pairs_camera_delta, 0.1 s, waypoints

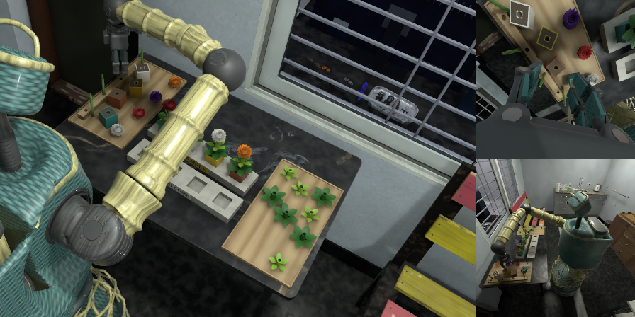R -409 -331 1767, -15 62 77, 23 78 -58, 59. Base. Camera 1428, 15 -62 -77

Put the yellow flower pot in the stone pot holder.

position x=+42 y=-9 z=+80 rotation rx=-0.8 ry=+5.3 rz=+6.3 | base forward=+0 left=+0 turn_left=-0.1
